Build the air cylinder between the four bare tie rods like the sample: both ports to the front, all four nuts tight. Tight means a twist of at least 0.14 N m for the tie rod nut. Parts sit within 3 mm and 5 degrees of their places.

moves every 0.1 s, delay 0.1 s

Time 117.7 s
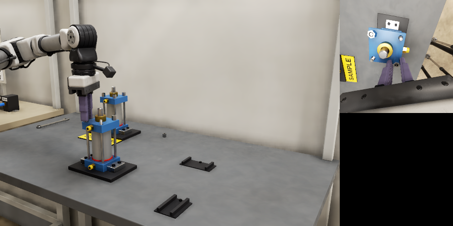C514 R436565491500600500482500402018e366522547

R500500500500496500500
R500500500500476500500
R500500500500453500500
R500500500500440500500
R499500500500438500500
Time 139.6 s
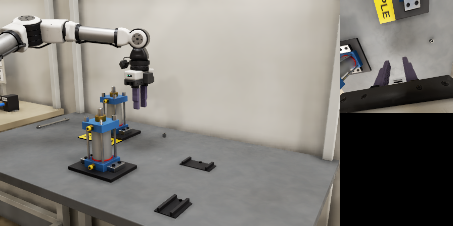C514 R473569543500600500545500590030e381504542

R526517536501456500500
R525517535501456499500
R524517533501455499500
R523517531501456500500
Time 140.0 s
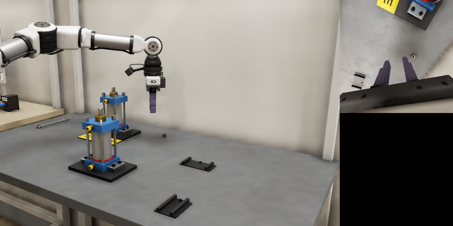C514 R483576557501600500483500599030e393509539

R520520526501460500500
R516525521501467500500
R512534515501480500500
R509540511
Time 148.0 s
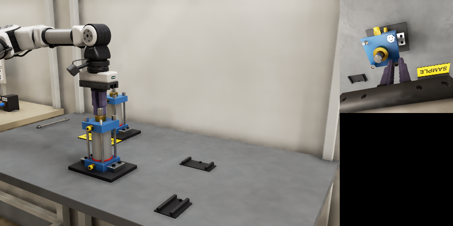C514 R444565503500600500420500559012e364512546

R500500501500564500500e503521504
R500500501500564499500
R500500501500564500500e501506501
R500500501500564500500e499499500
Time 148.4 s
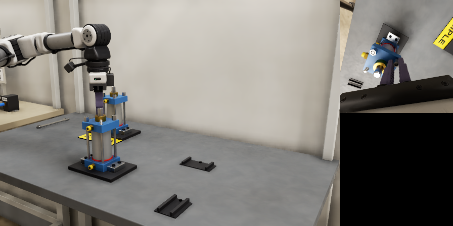C514 R444565503501600500496500600012e365519547

R500500501500564500500
R500500501500564500500e500500500
R500500501500564500500e500495499
R500500501500564500500
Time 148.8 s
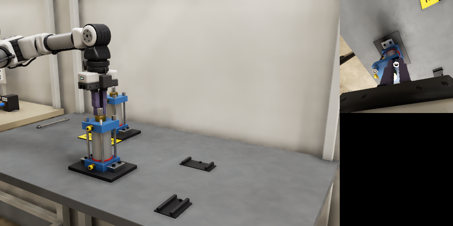C514 R444565503501600500576500565012e365520547

R500500501500564500500e501503500
R501500502500564500500e499497500
R501500501500564499500
R501500501500564499500e498498500
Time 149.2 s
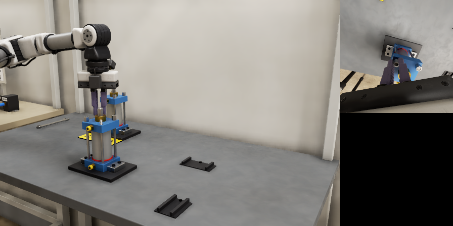C514 R444565503500600500598500481012e365520547

R501500501501564499500e499495499
R501500501501564499500
R501500501500564500500e500503501
R501500501500560500500e500494499
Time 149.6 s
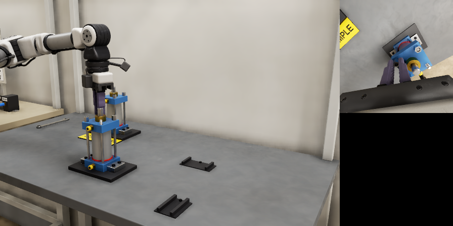C514 R444565503501600500547500412012e365520547

R501500501500539499500
R501500501500516499500
hold
hold
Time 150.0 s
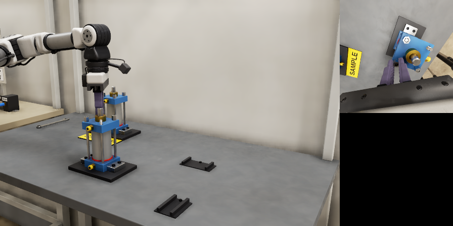C514 R444565503500600500502500400012e365519547

R500500500500500500500
hold
hold
hold
R500500500500500500515
R500500500500500500506
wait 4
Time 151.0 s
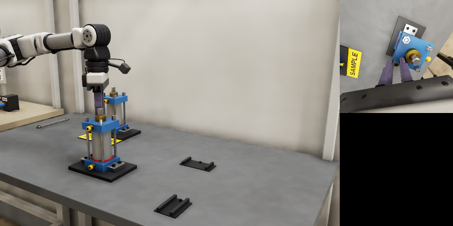C514 R444565503500600500502500400018e365519547

R500500500500498500500
R501500500500480500500
R501500501500457500500
R501500501500442500500
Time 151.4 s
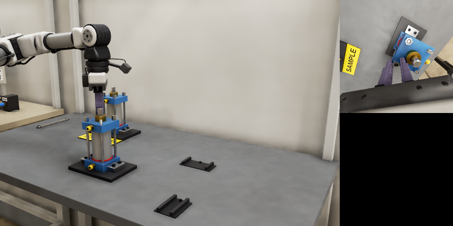C514 R444565503500600500519500402018e365518547

R500500500500438500500
R500500500500437500500
R500500500500437500500
R500500500500438500500
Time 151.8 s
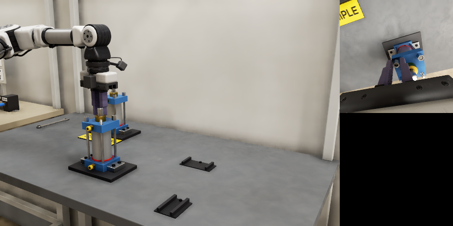C514 R444565503501600500587499451018e363511546

R500500500500438500500
R500500500500438500500
R500499500500437500500e498490497
R500500500500437500500e499497499
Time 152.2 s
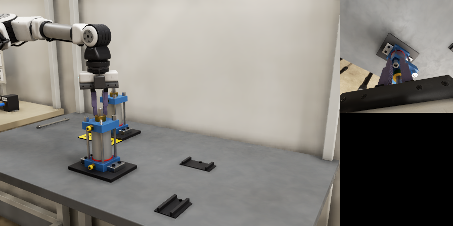C514 R444565503500600501594499535018e362503543

R500500500499438500500e499500500
R500500500500438500500e499501501
R500500500500438500500e500500500
R500500499500438500500e500503501
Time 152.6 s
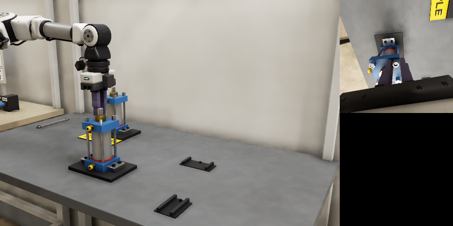C514 R444565503500600500533500594018e362502543

R500500500500438500500e499497499
R500500500500438500500e500503501
R500500500500437500500e500497499
R500500500500437500500e500503501
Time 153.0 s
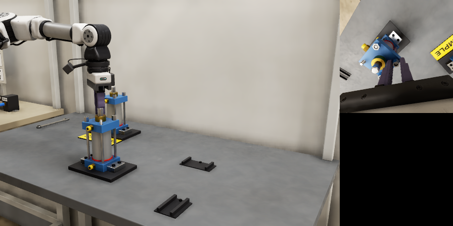C514 R444565503501600500449501586018e362502543

R500500500500438500500e500498499
R500500500500438500500e500501500
R500500500500438500500e500500500
R500500500500438500500
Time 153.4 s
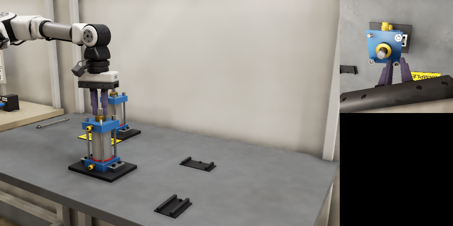C514 R444565503501600500401501516018e362502543

R500500500500439500482e501488495
R500500500500457501500e500494498
R500500500500480500500
hold
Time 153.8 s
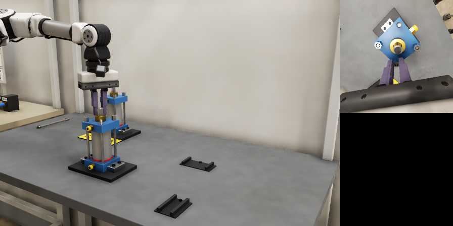C514 R444565503500600500414500449013e362499542

R501500500500500500500
hold
hold
R501500501500525500500
R501500501500549499500
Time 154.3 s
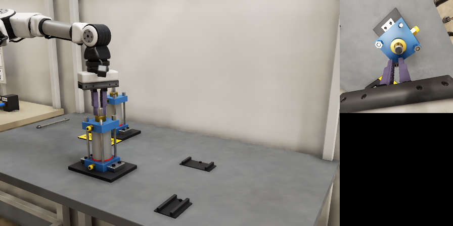C514 R444565503500600500415500447012e362499542

R501500501500562499500
R501500501500563499500e503524507
R501500501500563500500
R501500501500563500500
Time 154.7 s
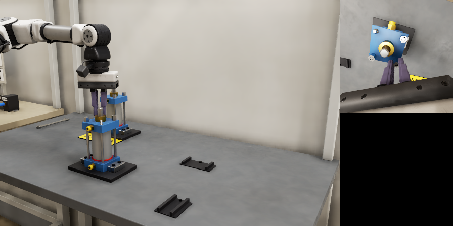C514 R444565503500600500402500519012e363507544

R501500501500563499500
R501500501500563499500
R501500501500563499500e503522504
R501500501500563499500
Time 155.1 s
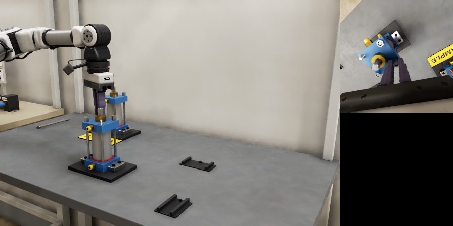C514 R444565503500600500452500587012e364514546

R501500501500563500500
R501500501500563500500e500499500
R501500501500564500500
R501500501500563499500
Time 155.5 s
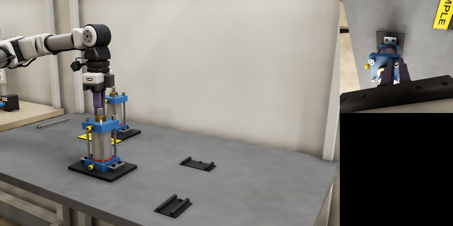C514 R444565503500600500536500593012e365520547

R501500501500563499500e497498500
R501500501500563500500
R501500501500563500500
R501500501500563500500e499498500
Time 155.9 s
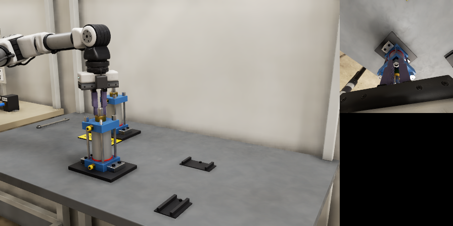C514 R444565503501600500595499533012e365519547

R501500501500563500500e498495500
R501500501500563499500
R501500501500564500500e500503501
R501500501500563500500e499496500
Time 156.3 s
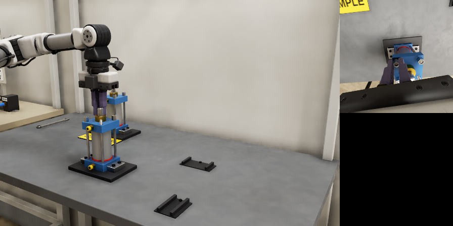C514 R444565503500600500586499449012e365521547

R501500501501563499500
R501500501501559499500
R501500501500539500500
R501500501500516500500
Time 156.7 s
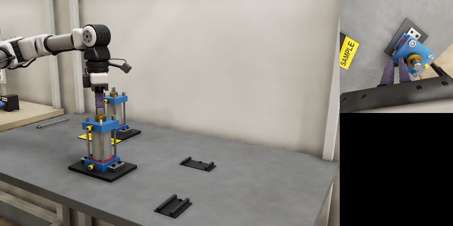C514 R444565503501600500517500401012e366522547

hold
hold
R501500501500500499515
R501500501500500499506
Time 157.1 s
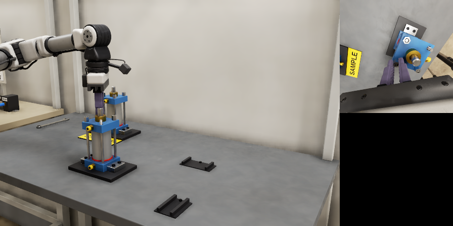C514 R444565503500600500503500400012e366523547

hold
hold
hold
hold
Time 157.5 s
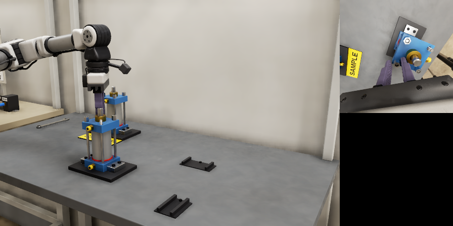C514 R444565503501600500503500400018e366523547

R499500500500496500500
R500500500500476500500
R500500500500454500500
R500500500500441500500
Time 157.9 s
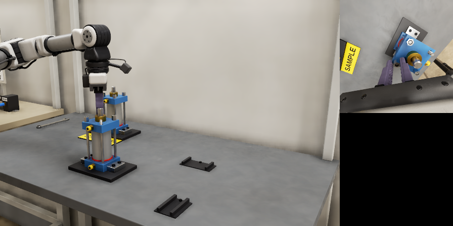C514 R444565503501600500524500403018e365522547

R500500500500438500500
R500500500500437501500
R500500500499438500500
R500500500500438500500
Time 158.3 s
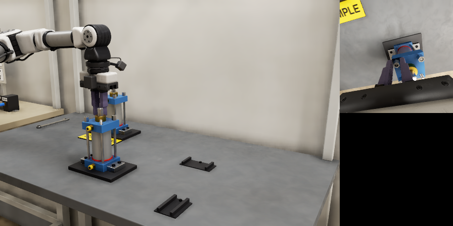C514 R444565503500600500589500455018e364515546

R500500500500438500500
R500499500500437500500
R500500500500437500500
R500500500500438500500
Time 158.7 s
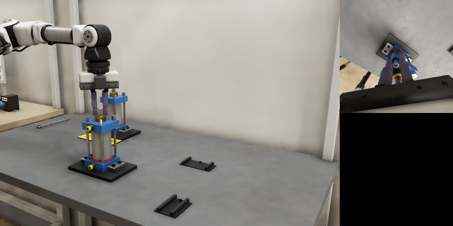C514 R444565503501600500592499540018e363507545

R500500500500438500500e498490497
R500500500500438499500e498495498
R500500500500438499500e499505502
R500500500500438500500e498500501
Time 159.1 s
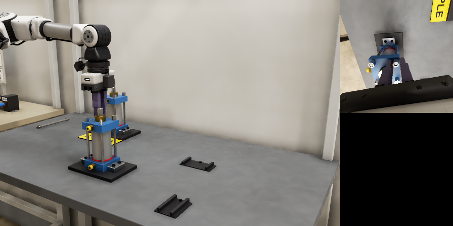C514 R444565504501600500529499596018e362502543

R500500499499438500500e500502501
R500500500500437500500e500500500
R500500500500437500500e500498499
R500500500500438500500e500501500
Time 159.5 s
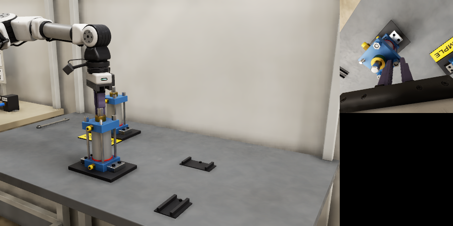C514 R444565503501600500445500584018e362503543

R500500500500438500500e499496499
R500500500500438500500e500503501
R500500500500437500500e500497499
R500500499500438500500e500498499
